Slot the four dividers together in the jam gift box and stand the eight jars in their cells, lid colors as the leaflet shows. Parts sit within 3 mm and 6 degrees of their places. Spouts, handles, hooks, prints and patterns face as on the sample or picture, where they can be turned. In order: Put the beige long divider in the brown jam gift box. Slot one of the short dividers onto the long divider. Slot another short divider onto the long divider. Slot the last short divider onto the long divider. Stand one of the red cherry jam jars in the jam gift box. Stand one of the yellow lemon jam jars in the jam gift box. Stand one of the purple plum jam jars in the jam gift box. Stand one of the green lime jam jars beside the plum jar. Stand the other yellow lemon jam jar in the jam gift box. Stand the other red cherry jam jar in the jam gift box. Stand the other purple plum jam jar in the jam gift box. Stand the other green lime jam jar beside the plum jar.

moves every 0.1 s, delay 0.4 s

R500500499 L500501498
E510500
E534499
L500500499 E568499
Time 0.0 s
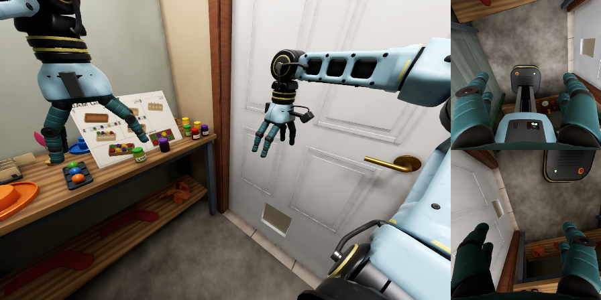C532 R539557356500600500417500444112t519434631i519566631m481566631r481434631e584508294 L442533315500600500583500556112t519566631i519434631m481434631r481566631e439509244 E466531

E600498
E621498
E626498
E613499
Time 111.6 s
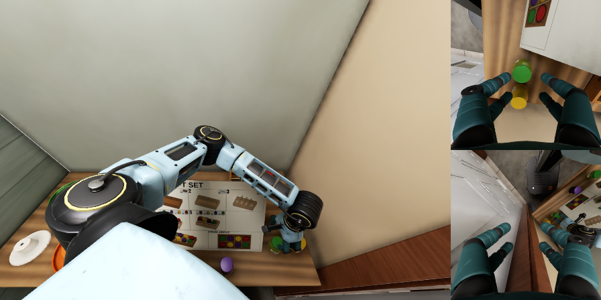C546 R579552234500600500423500564045t519469631i519530631m481530631r481470631e581506158 L550648289500600500482499598045t518531631i519469631m481469631r481531631e488576329 E540545

hold
hold
hold
hold
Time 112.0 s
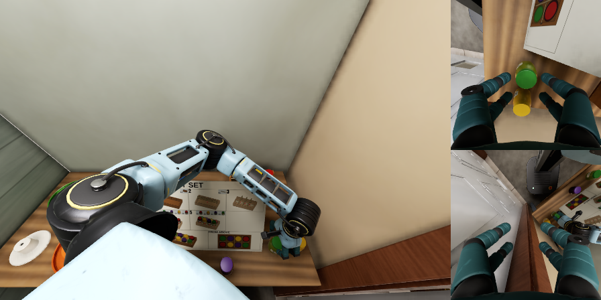C546 R579552234500600500423500564045t519469631i519530631m481530631r481470631e581506158 L550651288500600500481500598045t518531631i519469631m481469631r481531631e488578329 E540545

L500507500
L500513501t500495500i500504501m500505500r500495500
L500517501
L499518500t500495500i500505500m500505500r500495500
L499517500t500495500i500506500m500505500r500494500
L499516500t500494500i500506500m500505500r500494500
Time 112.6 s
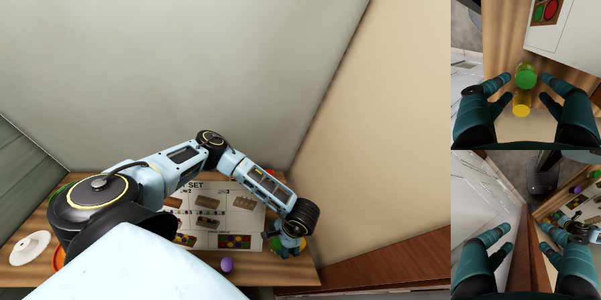C546 R579552234500600500423500564045t519469631i519530631m481530631r481470631e581506158 L550653288500600500481500598044t518530631i519470631m481470631r481530631e488579328 E540545

L499511500t500495500i500505500m500505500r500494500
Lt500494500i500505500m500505500r500494500
Lt500494500i500506500m500505500r500494500
Lt500499500i500502500m500502500r500498500
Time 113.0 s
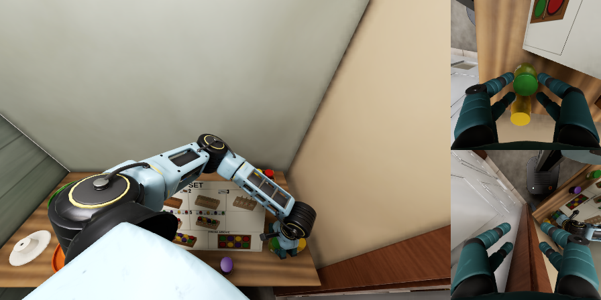C546 R579552234500600500423500564045t519469631i519530631m481530631r481470631e581506158 L550658289500600500481500598031t518523631i519476631m481476631r481524631e488581327 E540545

Lt500495498i500509497m500509497r500491497
Lt500490496i500516494m500516494r500484494
Lt500487494i500520491m500521491r500480491
Lt500488495i500519492m500519492
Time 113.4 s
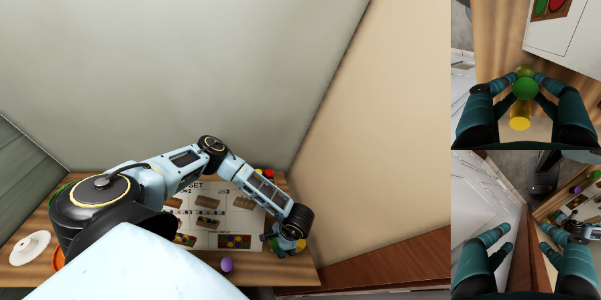C546 R579552234500600500423500564045t519469631i519530631m481530631r481470631e581506158 L550660289500600500481500598023t518519631i519480631m481480631r481519631e488582327 E540545

hold
Li500518493
L500493499m500518493
L500480499
L500464500
L499449500
L500440504e498471512
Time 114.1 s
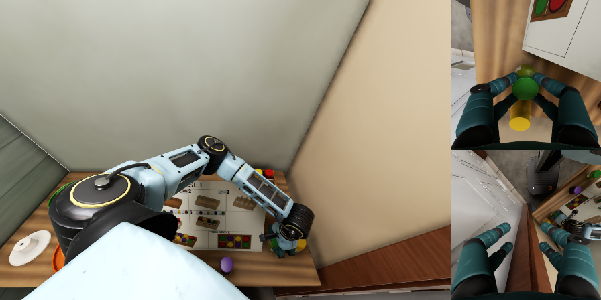C546 R579552234500600500423500564045t519469631i519530631m481530631r481470631e581506158 L550660289500600500481500598020t519518630i519481631m481481630r481518631e488582327 E540545

L501437510500501500500e496468513
L504440523500502500500e493468513
L508446540500503500500e490471512
L512452555500504500500e488473511
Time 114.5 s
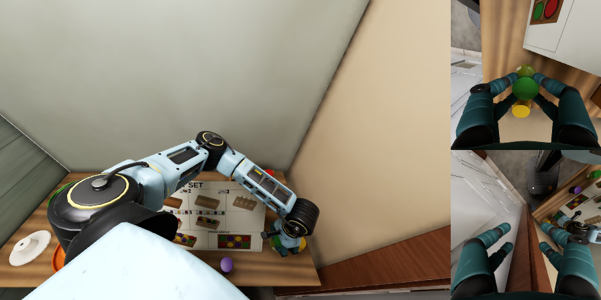C546 R579552234500600500423500564045t519469631i519530631m481530631r481470631e581506158 L550648289500600500481500598020t519518630i519481631m481481630r481518631e487576330 E540545

L513459566500504500500e486475510
L509466573500505500500
L501473576500505500500
L489483577501506500500
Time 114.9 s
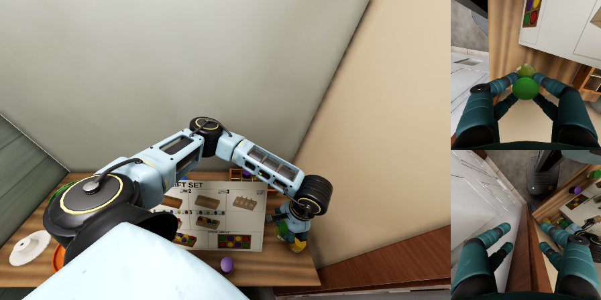C546 R579552234500600500423500564045t519469631i519530631m481530631r481470631e581506158 L552628297501600500484500599020t519518630i519481631m481481630r481518631e484566334 E540545

L475493575501506500500
L462504570501506500500
L451514564501506500500
L444521558501505500500
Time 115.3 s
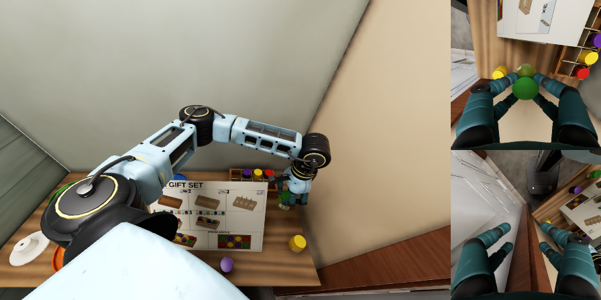C546 R579552234500600500423500564045t519469631i519530631m481530631r481470631e581506158 L555618321500600499489501599020t519518630i519481631m481481630r481518631e478560337 E540545

L440525553501505500500
L441527550501505500500
L443528547501505500500
L451529541501504500500
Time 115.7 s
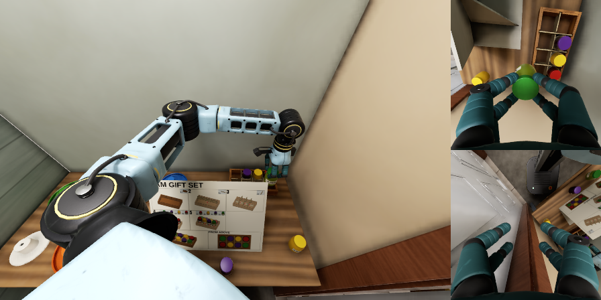C546 R579552234500600500423500564045t519469631i519530631m481530631r481470631e581506158 L543619344501600499496501600020t519518630i519481631m481481630r481518631e464560339 E540545

L461530534
L475528524500502501500
L486525516
L494519509
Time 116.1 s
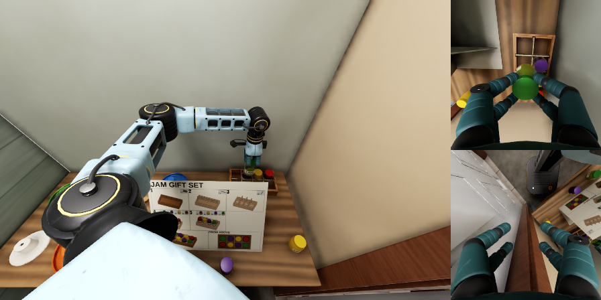C546 R579552234500600500423500564045t519469631i519530631m481530631r481470631e582506158 L524628360501600500502500600020t519518630i519481631m481481630r481518631e450563338 E540545

L498513504501500500500
hold
hold
hold
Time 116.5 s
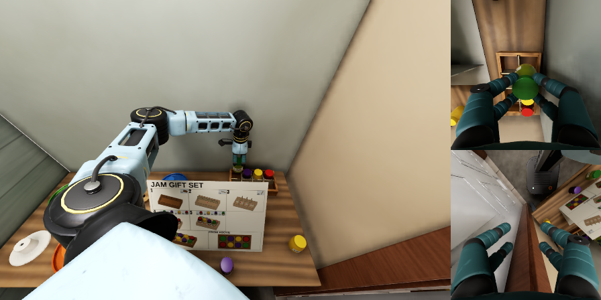C546 R579552234500600500423500564045t519469631i519530631m481530631r481470631e582506158 L516637369500600499504501600020t519518630i519481631m481481630r481518631e448565338 E540545

hold
hold
hold
L499507499
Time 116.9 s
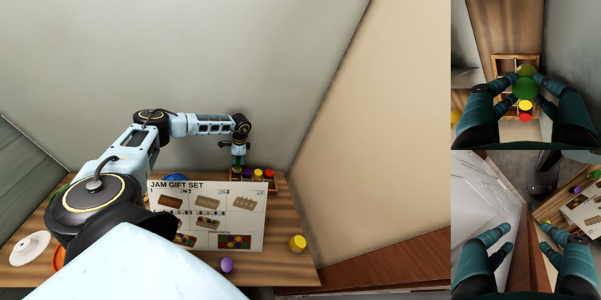C546 R579552234500600500423500564045t519469631i519530631m481530631r481470631e581506158 L515639369500600500504500600020t519518630i519481631m481481630r481518631e448566338 E540545

L499513500
L499520500
L499522499
L499521499
L500518498
L500517499
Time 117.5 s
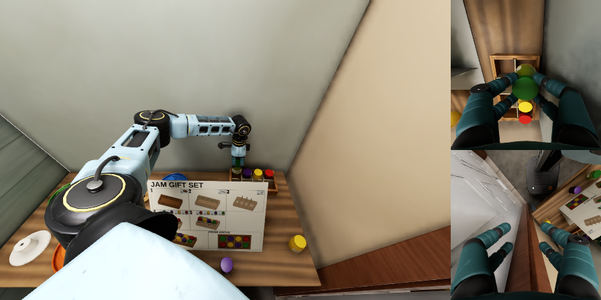C546 R579552234500600500423500564045t519469631i519530631m481530631r481470631e581506158 L515643370500600500504500600020t519518630i519481631m481481630r481518631e449567338 E540545

L500519499
L499522499
L500522500
L500520499e506505499
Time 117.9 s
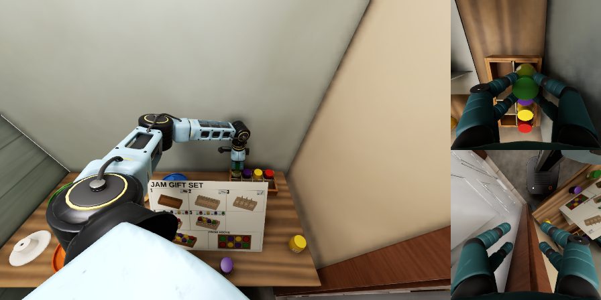C546 R579552234500600500423500564045t519469631i519530631m481530631r481470631e581506158 L515649369500600500504500600020t519518630i519481631m481481630r481518631e450570337 E540545

L499516499e505503500
L499510499
hold
hold
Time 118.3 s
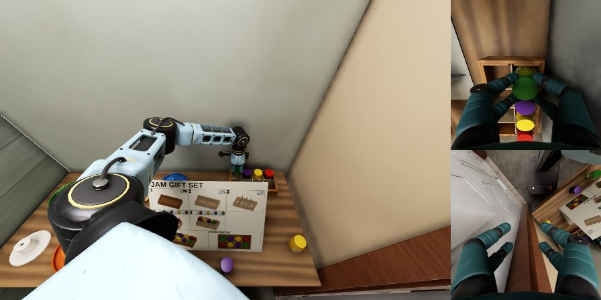C546 R579552234500600500423500564045t519469631i519530631m481530631r481470631e581506158 L515656369500600500504500600020t519518630i519481631m481481630r481518631e453573337 E540545

hold
Lt500495499i501509497m501510497r501490497
Lt500499500i500500501m500499500r500499500
Lt500502500i500498500m500498500r500502500
Lt500504500i500496500m500496500r500504500
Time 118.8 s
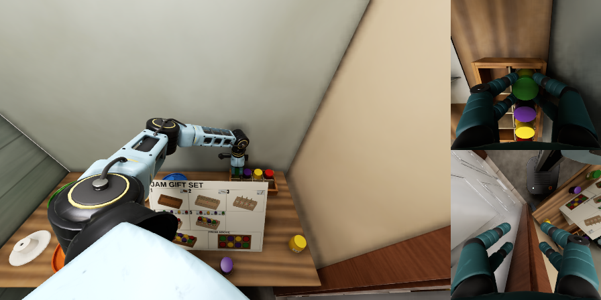C546 R579552234500600500423500564045t519469631i519530631m481530631r481470631e581506158 L515658370500600500504500600021t519518630i519481631m481481631r481519631e453573337 E540545

Lm500497500
hold
hold
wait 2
L500499500
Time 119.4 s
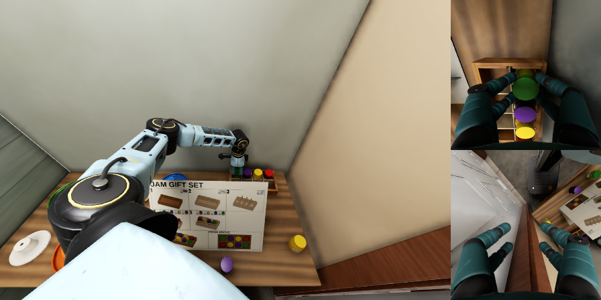C546 R579552234500600500423500564045t519469631i519530631m481530631r481470631e581506158 L515659369500600500504500600030t519522631i519477631m481476631r481523631e453573337 E540545

L500495500
L500490500
L501483497
L503475493
L514471485499499500500t500508500i500493500m500493500r500508500
L531472475499497500500
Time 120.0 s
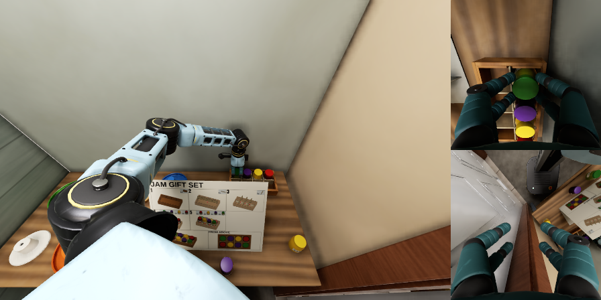C546 R579552234500600500423500564045t519469631i519530631m481530631r481470631e581506158 L515657370500600500504500600029t519522631i519477631m481476631r481523631e453572337 E540545

L549480467499495500500t500507500i500493500
L562488463500493500500
L567495459500493500500m500498500
L568498455500492500500r500501500
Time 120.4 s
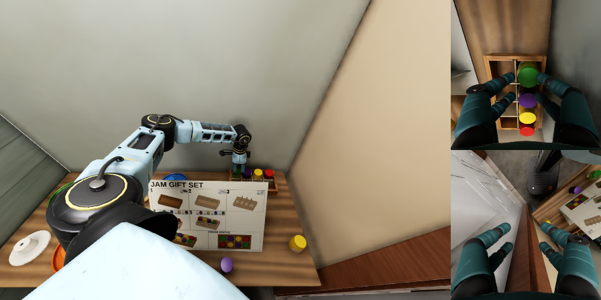C546 R579552234500600500423500564045t519469631i519530631m481530631r481470631e582506158 L520649366501600500503500600039t519528631i519472631m481472631r481528631e453569338 E540545

L563499448500492500500
L557500442500492499500
L549500436500492499500
L542500430500492499500e539501485
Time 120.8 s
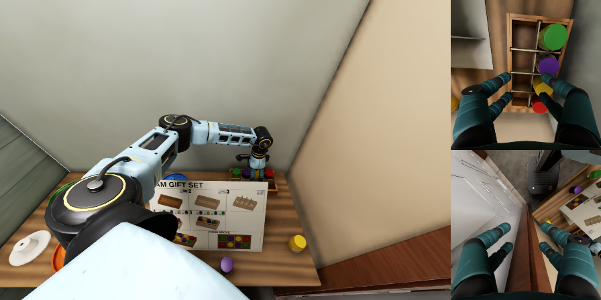C546 R579552234500600500423500564045t519469631i519530631m481530631r481470631e581505158 L540645353500600500495500600045t519531631i519469631m481469631r481531631e468571337 E540545

L534499425500492500500e535502484
L527499422500493500500
L521499421500493500500
L518500421499493499500
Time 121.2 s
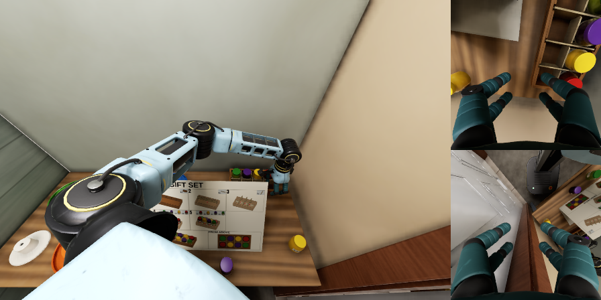C546 R579552234500600500423500564045t519469631i519530631m481530631r481470631e581506158 L558645334500600500485500599045t519531631i519469631m481469631r481531631e483573332 E540545

L515502428499493499500
L512507438499494499500
L509512453499496500500
L505516470
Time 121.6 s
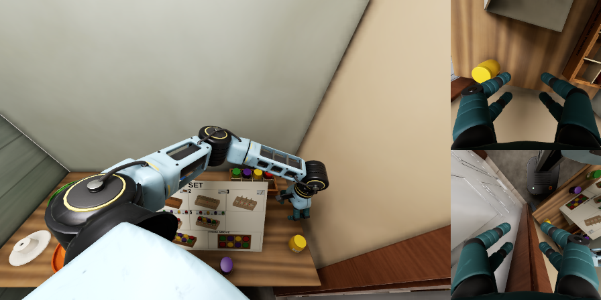C546 R579552234500600500423500564045t519469631i519530631m481530631r481470631e581506158 L567645308500600500477500597045t519531631i519469631m481469631r481531631e494574327 E540545

L502515484500499500500
L500511493
L500506498
hold
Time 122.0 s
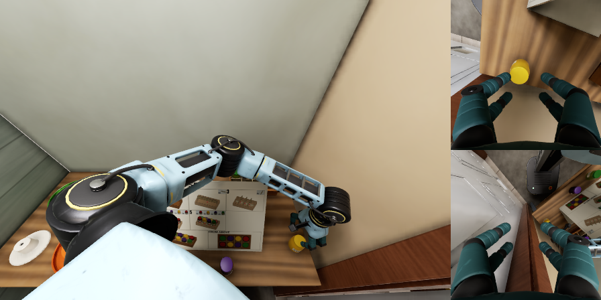C546 R579552234500600500423500564045t519469631i519530631m481530631r481470631e581506158 L570648291500600500472500596045t519531631i519469631m481469631r481531631e501577320 E540545

L499502500
hold
hold
hold
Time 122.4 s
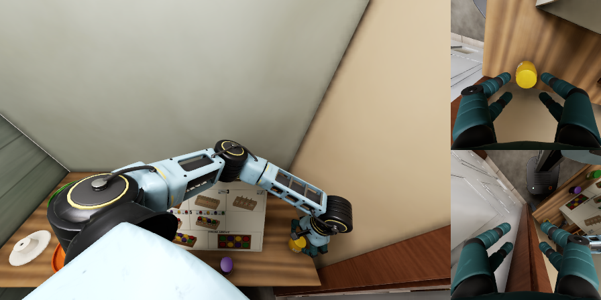C546 R579552234500600500423500564045t519469631i519530631m481530631r481470631e581506158 L571650289500600500472500596045t519531631i519469631m481469631r481531631e502579318 E540545

L500508501500499500500
L500515501500498500500t500496500i500505500m500505500r500495500
L500519501
L500519501t500496500r500495500
L499518501t500496500i500505500m500505500r500495500
L499516500t500496500i500505500m500504500r500495500
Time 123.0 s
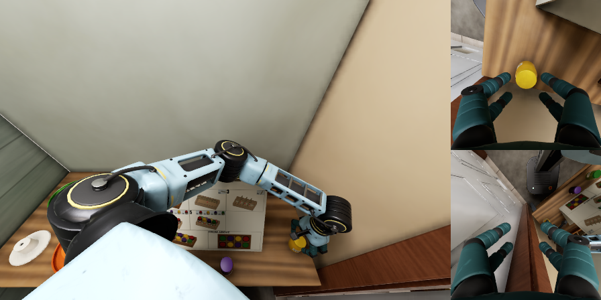C546 R579552234500600500423500564045t519469631i519530631m481530631r481470631e581506158 L571652290500600500471500596045t519531631i519469631m481469631r481531631e502580318 E540545

L499511499t500496500i500505500m500504500r500495500
Lt500496500i500505500m500504500r500495500
Lt500496500i500505500m500504500r500495500
Lt500496500i500505500m500504500r500495500
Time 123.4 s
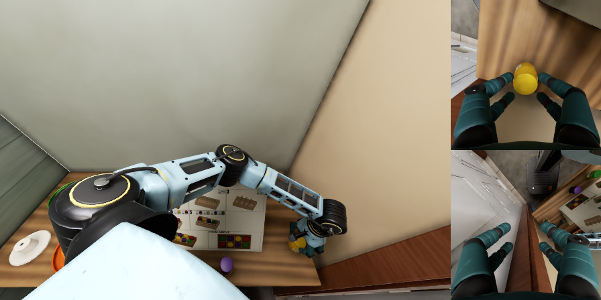C546 R579552234500600500423500564045t519469631i519530631m481530631r481470631e581506158 L571658290500600500470500595035t519525631i519475631m481475631r481525631e502582316 E540545

L499501500500499500500t500496500i500499500m500501500r500501500
Lt500499500i500503499m500503499r500496499
Lt500495498i500511496m500510497r500488496
Lt500491496i500519493m500517494r500481493
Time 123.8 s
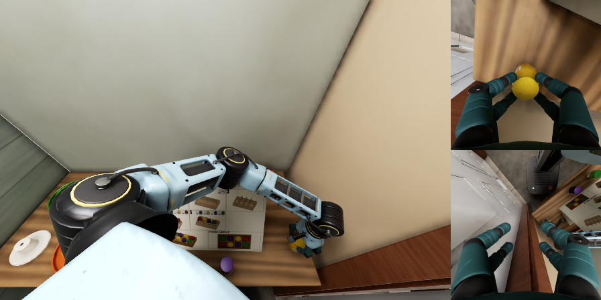C546 R579552234500600500423500564045t519469631i519530631m481530631r481470631e581506158 L571660290500600500470500595025t519521631i519479631m481478631r481521631e503583316 E540545

Lm500517494
hold
L499494500t499494498i500513496m500512496r500486495
L499481500
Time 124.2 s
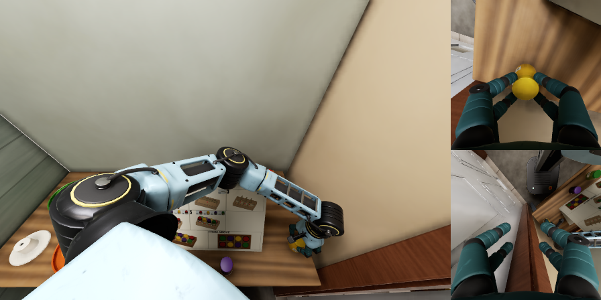C546 R579552234500600500423500564045t519469631i519530631m481530631r481470631e581506158 L571660290500600500469500595022t519519630i519480631m481480631r481519631e503583316 E540545

L499464500
L499449500
L497441503500501500500t500493498i500514495m500513495
L495438509t500492498i500516494m500515495r500483494
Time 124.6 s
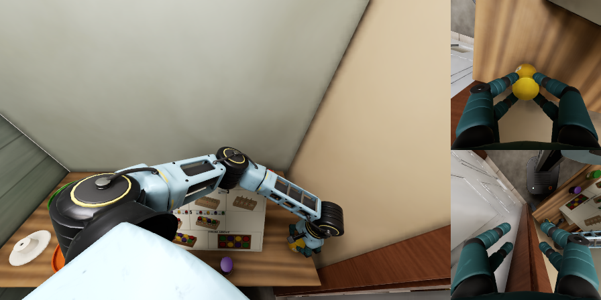C546 R579552234500600500423500564045t519469631i519530631m481530631r481470631e581506158 L571659290500600500469500595020t519518630i519481630m481481630r481519631e502582316 E540545

L490441522500503500500t500491497i500518493m500517494r500481493
L484448538500505500500t500490497i500519493m500518493r500480492
L477456554500507500500
L473462564500508500500i500518493
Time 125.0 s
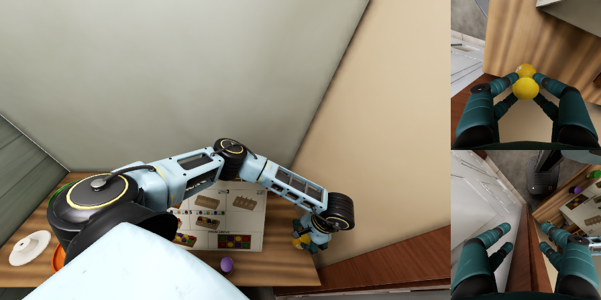C546 R579552234500600500423500564045t519469631i519530631m481530631r481470631e581506158 L571643290500600500470500595021t519518630i519481631m481481630r481519631e501574321 E540545

L470468569500509501500
L468473571500510501500
L465480571500510501500
L460488571501511500500
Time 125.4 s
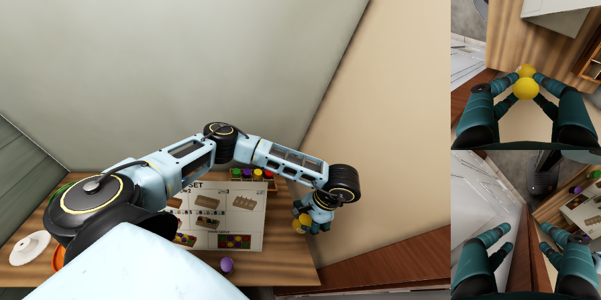C546 R579552234500600500423500564045t519469631i519530631m481530631r481470631e581506158 L566626303501600500475500597020t519518630i519482631m481481630r481519631e491567330 E540545

L455500568501511500500
L451514562501510500500
L449527553501510501500
L451536544501509501500
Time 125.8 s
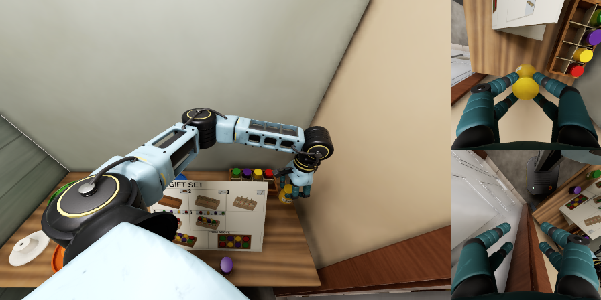C546 R579552234500600500423500564045t519469631i519530631m481530631r481470631e581506158 L555617326501600499486501599020t519518630i519482631m481481630r481519631e477562337 E540545

L457540535501507501500
L467540525500505500500
L478536516500504500500e485508498
L487529509e495505499
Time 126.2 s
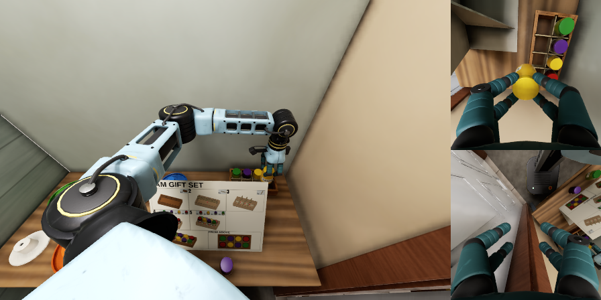C546 R579552234500600500423500564045t519469631i519530631m481530631r481470631e581506158 L540622346501600500498500600020t519518630i519482631m481481630r481519631e462564339 E540545

L494521504
L497513501
hold
hold
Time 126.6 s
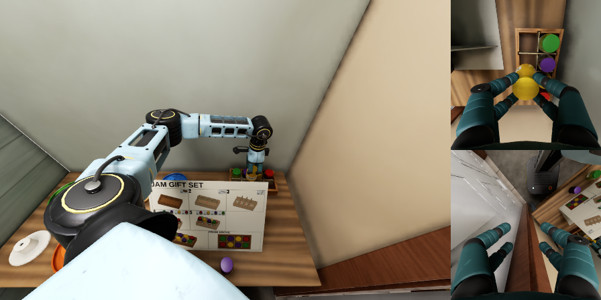C546 R579552234500600500423500564045t519469631i519530631m481530631r481470631e581506158 L530635354500600499504501600020t519518630i519482631m481481630r481519631e456567338 E540545

hold
hold
hold
hold
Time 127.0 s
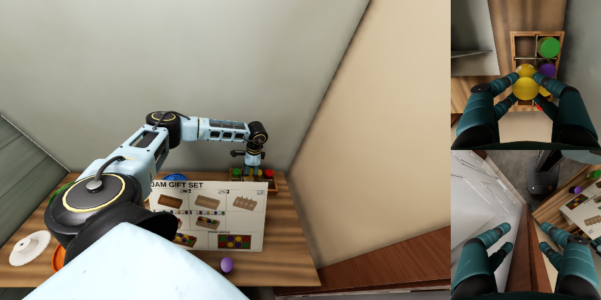C546 R579552234500600500423500564045t519469631i519530631m481530631r481470631e581506158 L529639355500600500505500600020t519518630i519482631m481481630r481519631e456568338 E540545

L500507498501499500500
L500514497
L499520497
L499521499
L499520499
L499518499
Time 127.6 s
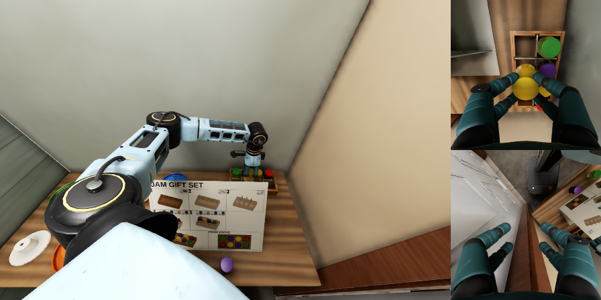C546 R579552234500600500423500564045t519469631i519530631m481530631r481470631e581506158 L529641355500600500504500600020t519518630i519482631m481481630r481519631e456568338 E540545

L499518499
L499519499
L499522499
L500522500
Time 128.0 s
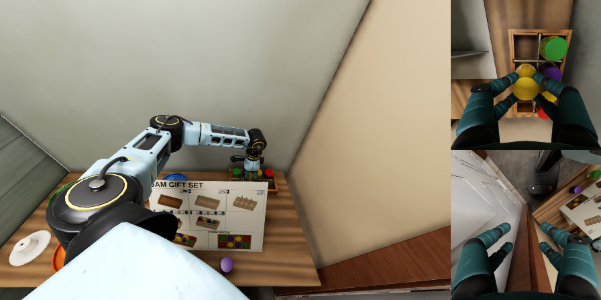C546 R579552234500600500423500564045t519469631i519530631m481530631r481470631e581506158 L529648355500600500504500600020t519518630i519482631m481481630r481519631e457571337 E540545

L499520500
L500516499
L500510499
hold
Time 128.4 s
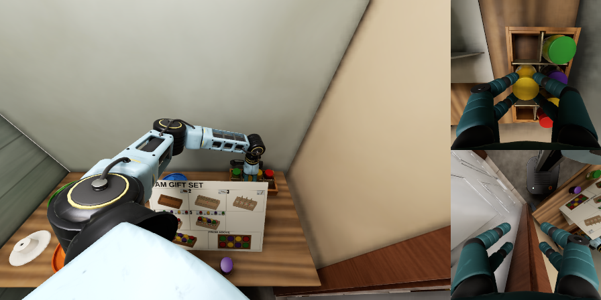C546 R579552234500600500423500564045t519469631i519530631m481530631r481470631e581506158 L529654355500600500504500600020t519518630i519482631m481481630r481519631e459574337 E540545

hold
hold
hold
L499502499t500495499i500509497m500509497r500490497
